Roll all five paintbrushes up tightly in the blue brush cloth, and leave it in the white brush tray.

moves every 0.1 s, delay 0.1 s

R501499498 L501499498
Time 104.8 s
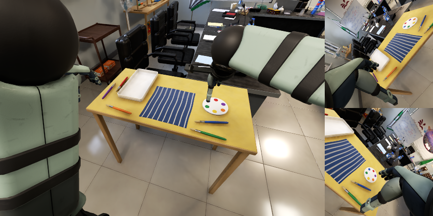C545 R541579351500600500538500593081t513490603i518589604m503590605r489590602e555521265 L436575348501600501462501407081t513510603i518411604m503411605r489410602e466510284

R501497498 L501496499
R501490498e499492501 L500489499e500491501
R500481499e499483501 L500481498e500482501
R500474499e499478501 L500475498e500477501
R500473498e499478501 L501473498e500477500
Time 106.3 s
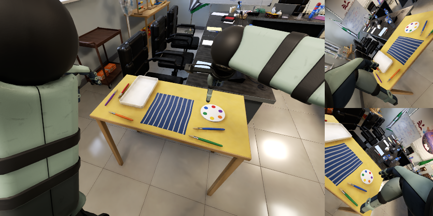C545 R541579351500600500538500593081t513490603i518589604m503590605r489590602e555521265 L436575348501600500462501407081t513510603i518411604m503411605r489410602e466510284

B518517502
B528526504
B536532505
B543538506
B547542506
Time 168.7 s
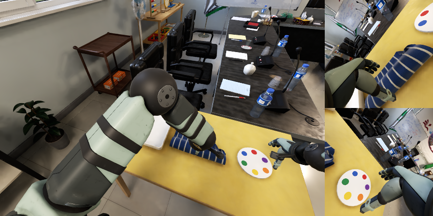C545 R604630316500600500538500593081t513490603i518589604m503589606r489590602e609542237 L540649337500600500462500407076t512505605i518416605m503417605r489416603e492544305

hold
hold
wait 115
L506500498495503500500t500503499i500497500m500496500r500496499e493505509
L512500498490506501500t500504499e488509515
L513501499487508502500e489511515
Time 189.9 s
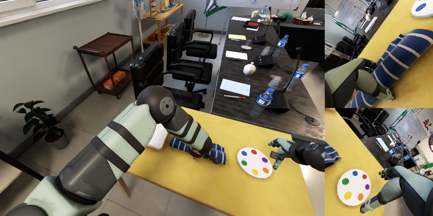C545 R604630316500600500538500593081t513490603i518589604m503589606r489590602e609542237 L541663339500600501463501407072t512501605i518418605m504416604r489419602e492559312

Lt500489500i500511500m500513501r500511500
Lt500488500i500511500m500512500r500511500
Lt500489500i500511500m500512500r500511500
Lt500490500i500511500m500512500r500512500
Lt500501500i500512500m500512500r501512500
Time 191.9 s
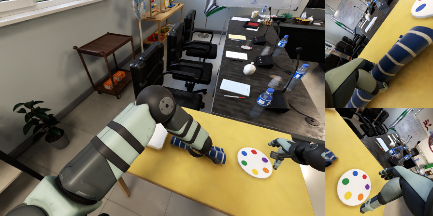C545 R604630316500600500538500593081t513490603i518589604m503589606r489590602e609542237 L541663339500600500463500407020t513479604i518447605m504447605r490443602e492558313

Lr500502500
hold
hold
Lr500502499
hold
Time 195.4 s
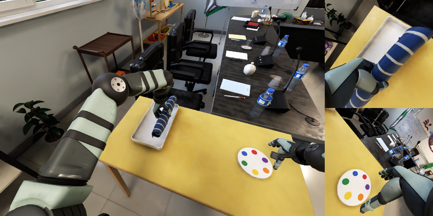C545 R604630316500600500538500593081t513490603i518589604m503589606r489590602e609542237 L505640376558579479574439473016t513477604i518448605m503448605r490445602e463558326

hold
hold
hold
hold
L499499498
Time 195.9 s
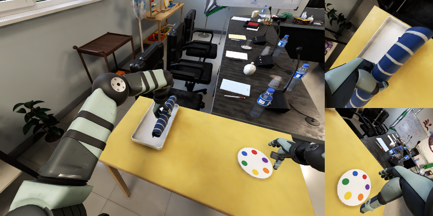C545 R604630316500600500538500593081t513490603i518589604m503589606r489590602e609542237 L505640376558579479574439472016t513477604i518448605m503448605r490445602e463558326

L499499497
hold
hold
hold
hold
hold
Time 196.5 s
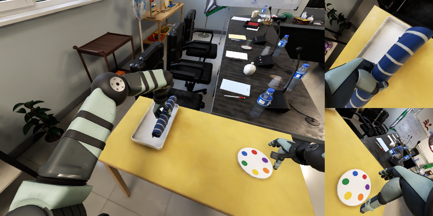C545 R604630316500600500538500593081t513490603i518589604m503589606r489590602e609542237 L505640376558579479574439472016t513477604i518448605m503448605r490445602e462558326

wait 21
L499503499499500499500
L498508499499500498500
L496514500499500497500
L493518501499500496500
L491521501500500498500
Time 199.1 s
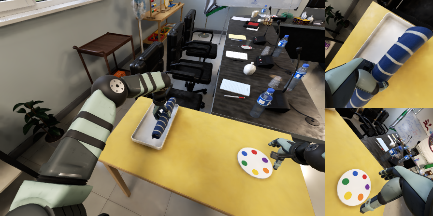C545 R604630316500600500538500593081t513490603i518589604m503589606r489590602e609542237 L504644376560577478572436473016t513477604i518448605m503448605r490445602e461561327

L489520502501500501500
L488518502502500506500
L486516503504500511500
L486515503507500518500
L486513504509500525500
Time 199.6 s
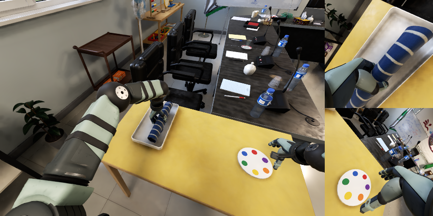C545 R604630316500600500538500593081t513490603i518589604m503589606r489590602e609542236 L498655378552583481578444471016t513477604i518448605m503448605r490445602e462567327

L489510503510500529500
L491509502510500529500
L492508501510500527500
L494506500509500523500r500501500
L498503499507500517500i499511497
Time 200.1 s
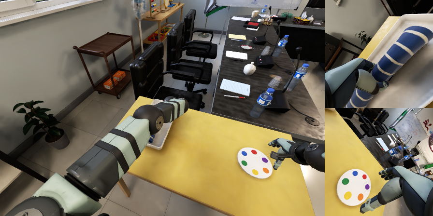C545 R604630316500600500538500593081t513490603i518589604m503589606r489590602e609542237 L491661381507600497594492465016t513477604i518448605m503449605r490445602e486581319

L497503498504500509500t501488497i499506498m501503498
L495503498t500496500i500499500m501498500r500499500
L492503499t500504501i500493500m500492500r500495500
L492502500499500500500t500501501i500495500m500495500r500498500
L493500500t500505500i500492500m500493500r500496500
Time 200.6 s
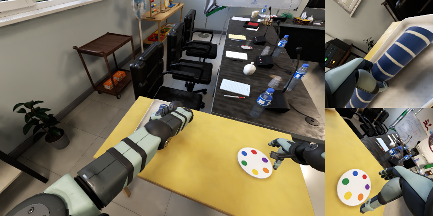C545 R604630316500600500538500593081t513490603i518589604m503589606r489590602e609542237 L490662382496600502594505465023t512479604i517444605m503444605r490442602e492591313

L493500499t500501500i500498500m500498500r500499500e498505500
L493500499t501504500i500496500m500496500r500496500
L494500499i500499500m500498500r500498500
L494500499t501505500i500496500m500495500r500495500
L494500499t501502500i500499500m500498500r500498500
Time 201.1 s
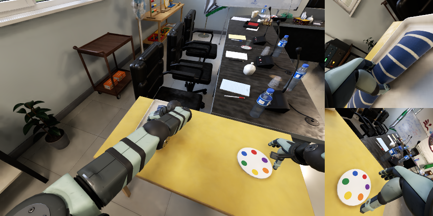C545 R604631316500600500538500593081t513490603i518589604m503589606r489590602e609542237 L489662383496600502594505465034t512485605i517438605m503438605r490438602e491592314

L494500499t501505500i500496500m500496500r500495500
L494500499t501502500i500498500m500498500r500498500
L494500499t500505499i500495500m500495500r500495500
Lt500508499i500493500m500493500r500493500
L496499498t500508499i500493500m500493500r500493500
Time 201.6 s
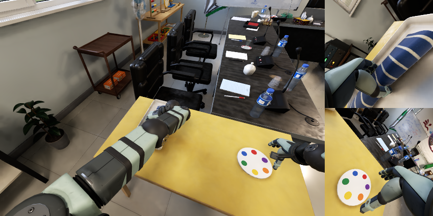C545 R604631316500600500538500593081t513490603i518589604m503589606r489590602e609542237 L487662383496600502594505465046t513492604i518433605m503433605r489432602e490592315

Lt500507500
L498499498
Lt500499501
Lt500497501
Lt500496500
Lt500496500
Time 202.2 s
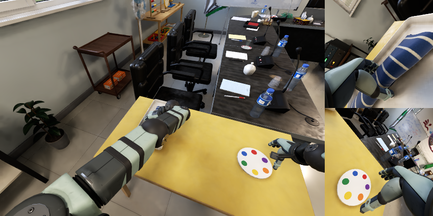C545 R604631316500600500538500593081t513490603i518589604m503589606r489590602e609542237 L487662383495600502594505465058t513498605i518427605m503427605r489427602e490591315

L497499498t500496500
L496499498
hold
Lt500498500
hold
hold
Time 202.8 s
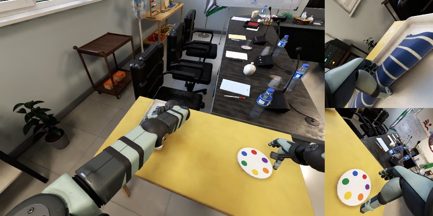C545 R604631316500600500538500593081t513490603i518589604m503589606r489590602e609542237 L486662383496600502594505465055t513494604i518427605m503427605r489427602e490591315

hold
L498498497t500500501i500499500
L498496497500500499500t500504500i500496500m500496500r500496500
L497494498499500497500t500507500i500494500m500494500r500494500
L497492499499500497500m500495500e496483506
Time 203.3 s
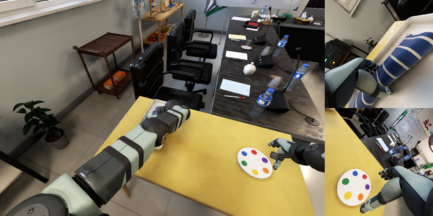C545 R604631316500600500538500593081t513490603i518589604m503589606r489590602e609542237 L486662383496600502594504465056t513494605i518426605m503426605r489426602e489590315

L497487498499500497500
L498480497
L498471498
L497464498t500502500i500498500m500498500r500498500
L496458496t500505500i500495500m500495500r500495500
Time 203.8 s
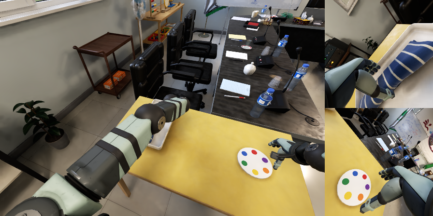C545 R604630316500600500538500593081t513490603i518589604m503589606r489590602e609542237 L486653383500600500594500465066t513500605i518421605m503421605r489421602e487577318

L493455493t500508499i500493500m500492500r500492500e493454498
L483461484t500508499i500493500m500491500e483446498
L472467475499499500500t500506499i500495499r500495500e470443497
L466478467r500496500
L465487464
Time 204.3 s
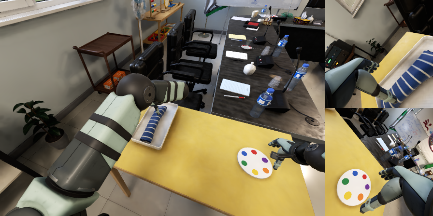C545 R604630316500600500538500593081t513490603i518589604m503589606r489590602e609542237 L480633378500600501594501465081t513510604i518413605m503411605r489412602e478551318

L472495470
L480499479
L490500489
L497500496500500500500
hold
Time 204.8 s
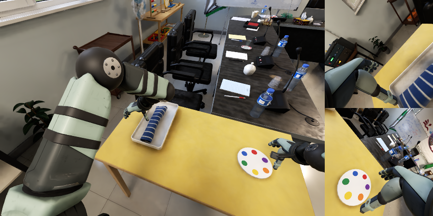C545 R605630316500600500538500593081t513490603i518589604m503589606r489590602e610542237 L469630366500600500594500465081t513511603i518411604m503410605r489409602e465539317

L499500499
hold
hold
L499500500
hold
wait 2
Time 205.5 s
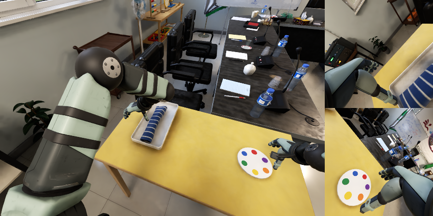C545 R604630316500600500538500593081t513490603i518589604m503589606r489590602e609542237 L468630366500600500594500465081t513511603i518411604m503410605r489409602e465539317

hold
hold
hold
hold
hold
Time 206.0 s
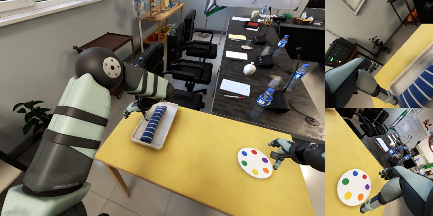C545 R604630316500600500538500593081t513490603i518589604m503589606r489590602e609542237 L468630366500600500594500465081t513511603i518411604m503410605r489409602e465539317

hold
hold
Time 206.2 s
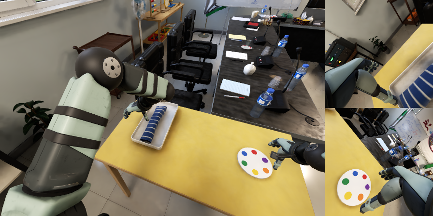C545 R604630316500600500538500593081t513490603i518589604m503589606r489590602e609542237 L468630366500600500594500465081t513511603i518411604m503410605r489409602e465539317

hold
hold
hold
hold
hold
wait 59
done
